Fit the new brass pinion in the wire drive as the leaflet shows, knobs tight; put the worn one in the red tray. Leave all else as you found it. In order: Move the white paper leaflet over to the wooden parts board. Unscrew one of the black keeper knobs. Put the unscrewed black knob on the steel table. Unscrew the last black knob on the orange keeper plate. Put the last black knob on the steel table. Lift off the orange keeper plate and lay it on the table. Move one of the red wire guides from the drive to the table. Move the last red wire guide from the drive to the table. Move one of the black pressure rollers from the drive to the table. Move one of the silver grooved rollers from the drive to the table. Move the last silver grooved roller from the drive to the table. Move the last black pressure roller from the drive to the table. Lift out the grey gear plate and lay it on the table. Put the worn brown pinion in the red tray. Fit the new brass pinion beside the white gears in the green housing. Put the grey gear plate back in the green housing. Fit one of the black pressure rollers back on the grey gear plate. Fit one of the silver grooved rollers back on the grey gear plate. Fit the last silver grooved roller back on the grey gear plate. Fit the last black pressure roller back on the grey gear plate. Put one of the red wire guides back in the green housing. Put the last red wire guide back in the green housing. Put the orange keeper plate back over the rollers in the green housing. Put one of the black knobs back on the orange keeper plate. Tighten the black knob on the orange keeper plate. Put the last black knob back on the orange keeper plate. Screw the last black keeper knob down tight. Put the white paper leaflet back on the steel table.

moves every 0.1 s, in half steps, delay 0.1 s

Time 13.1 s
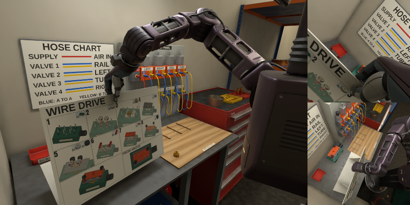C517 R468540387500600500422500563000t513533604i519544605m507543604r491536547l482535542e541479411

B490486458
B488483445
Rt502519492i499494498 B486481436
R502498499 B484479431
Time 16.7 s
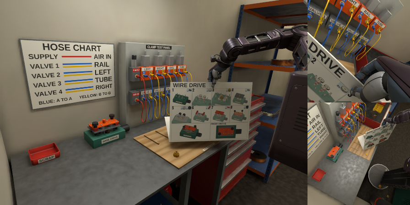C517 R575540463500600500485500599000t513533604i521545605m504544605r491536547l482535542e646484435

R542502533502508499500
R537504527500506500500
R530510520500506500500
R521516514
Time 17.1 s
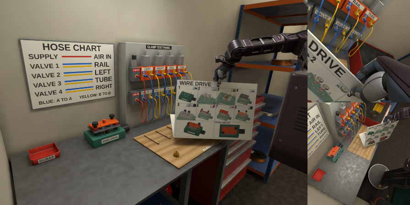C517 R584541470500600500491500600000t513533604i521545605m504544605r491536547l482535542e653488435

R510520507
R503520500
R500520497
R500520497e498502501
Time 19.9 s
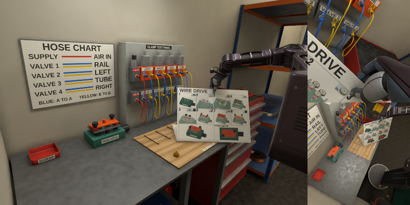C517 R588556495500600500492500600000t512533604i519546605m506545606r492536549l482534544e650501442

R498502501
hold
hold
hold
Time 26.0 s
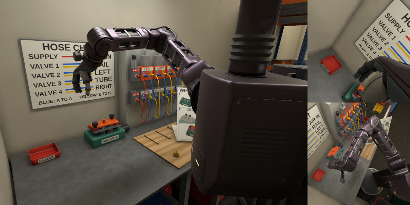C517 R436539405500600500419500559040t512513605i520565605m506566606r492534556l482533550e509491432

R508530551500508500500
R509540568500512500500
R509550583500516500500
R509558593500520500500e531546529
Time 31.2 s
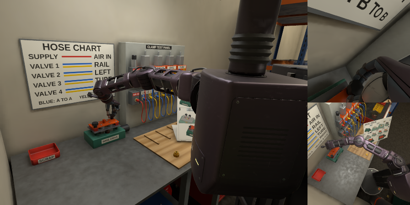C517 R442593481500600500537500593028t513518605i520559605m506559606r492534556l482533550e495529434

Rt500504499i500498499m499495498
R502498496t501511498i499495499m500491498r500500498l500500499
Rt501515497i499494498m500490497l500500498
R502496496500496500500r500500497
R502496496500492500500i499493498l501500498
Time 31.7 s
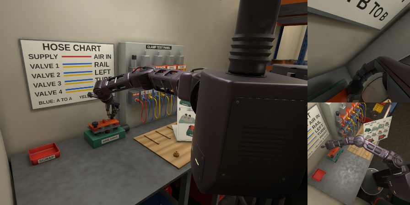C517 R443593481500600500537500593025t513520604i520557605m505557606r492534554l482533549e495529434

R502498496500482500500r500500498l501500498e516488511
R502498496500472500500m500491497r500500498
R502496496498456501500t500514496r500500498l500500498
R500498497498438501500t500515496r500500498l500500498
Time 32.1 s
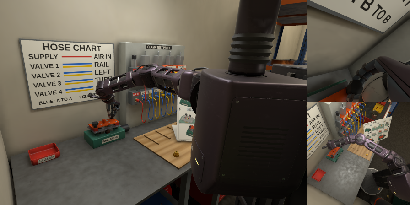C517 R443593481501600500526500596024t513520604i520557605m505557606r492534552l483533547e498527436

R500498497501416502500t500516496i499492498m500490497r500500498
R502498496501402502500r500500498l500500498
R502498496498396501500r500500498
R502498496498396501500t500518494i498491497m499489496r500501498l500501499
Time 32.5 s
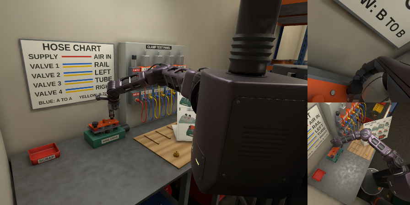C517 R443593481500600500466500594024t513520604i520557605m506557606r492534549l482533544e512526443

R502498496500404500500t500519494i498490497
R502498496500414500500
R502496499498430501500t500518495m500488496r499501499l500501499
R502496499500460503500
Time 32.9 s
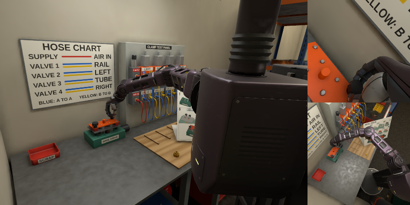C517 R443593481501600500417501555024t513521604i519557605m504557606r492535548l482534543e522528446

hold
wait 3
Rt499519494m500490496r500501500
hold
R503496498
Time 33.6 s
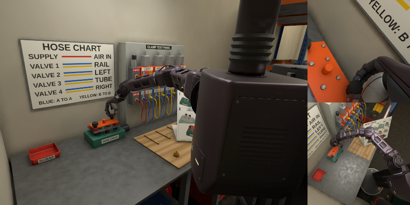C517 R443593481500600500411500545024t513520604i520557605m505557606r491536547l482535543e523528446

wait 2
R503496498500506500500t498512497i500494499m500494498
R503496498500514500500t500502500i500499500m500499500
R503496498500536500500t500498500i500502500m500502500
R502498496499558498500t500496500i499504500m500503500e484490499
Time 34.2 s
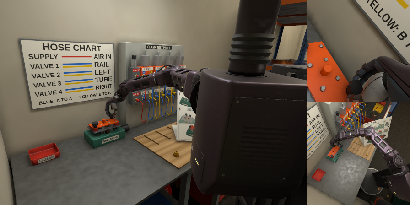C517 R443593481500600500414500551026t513519605i520557605m505558606r491536547l482535543e523528446

R500498497502586499500t500494500i499506500m500507500r500499501l500500501
R500498497502606499500t500495500i500506500m500507499r500500503l501498502
R499498498503618500500t500498500i500504500m500504499r500498505l500499503
R499498498500622500500i500501500r500499503l501498504
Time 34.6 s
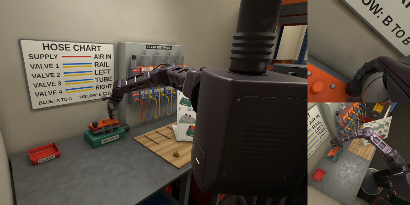C517 R443592481500600499459501591038t513514605i520564606m505565606r491535549l482534544e517527445

R499500496502622499500r500498503l500499505e389504451
R499498496502614499500i500499500m501499500r500499503
R498496494502576499500
hold
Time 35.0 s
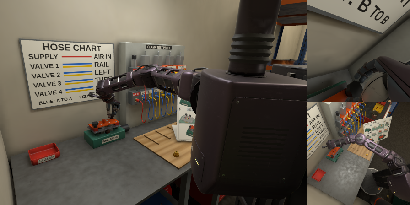C517 R443592482500600500534500594037t513514605i519564606m505564605r491533553l482532549e498528436

Rr500500501
Rr500500501
R502498496500500500500l500500501
Rt500505500i500494500m500495500
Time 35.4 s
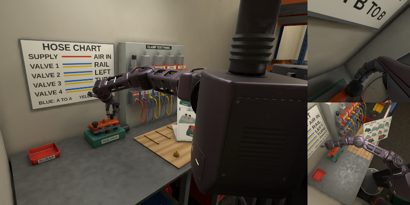C517 R443592481500600500541500591037t513514605i520564606m506564605r491533555l482532549e494529433

R500498497
R502498499500498500500m500495500
R503498498500496500500t500504500i500494500m500495500
R502498496500490500500t500504500i500494500m500495500
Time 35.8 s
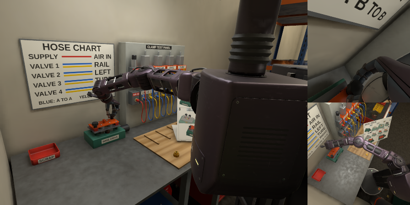C517 R443593481500600500541500591028t513518605i520559606m506559605r491533555l482532550e494529433

R502498496500486500500t500502499i500498499m500499499
R502498496500472500500t500507498i500497498m500497498r500501499l501501499
R500498497500450500500t500512497i499494498m499495498r500500497l501500498
R502498499500426500500t500513497i499493498m499494498
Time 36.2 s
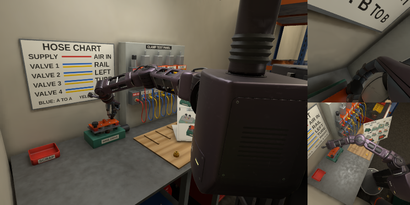C517 R443593481501600500527500596026t514520604i520558605m506558605r491534555l482533550e497528435

R503496498498404501500i499492498m500493498r500500498l501500498
R503496498498392501500r500500498l501500498e591494539
R503498498500386503500t500513497r500500498
R502498496500392503500r500500498l500500498
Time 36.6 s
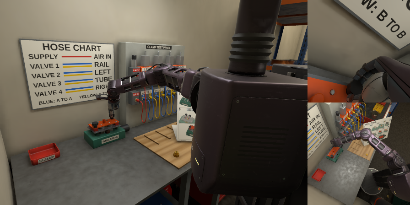C517 R443592481501600500472501596025t513520604i520557605m505558605r492534552l483533548e512527443

R502498496500404503500
R503498498500414500500t500512497r500500498l500500498
R502496499501440502500
R502496499501470502500
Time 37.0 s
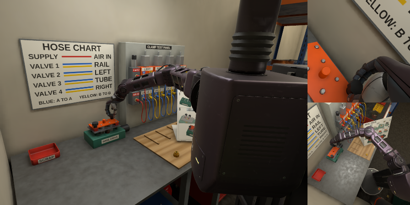C517 R443592481501600500415501552025t513521604i520557605m506558605r492533550l482533545e522527446

Rr500501498l500501499
hold
hold
R500496497500506500500t500508498i499495499m500496499
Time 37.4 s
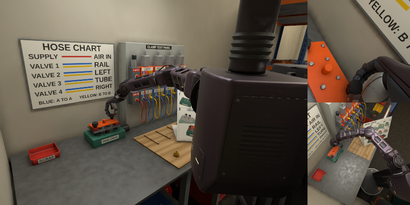C517 R443592481500600500411500546025t513520604i520557605m506558605r492534548l482534544e523528446

R500496497500514500500t500502500i500499500m500499500r500500501
R502498496500536500500t500499500i500502500m500502500
R502498496500560500500t500497500i500504500m500504500
R500498497500586500500t501496500i500505500m500504500
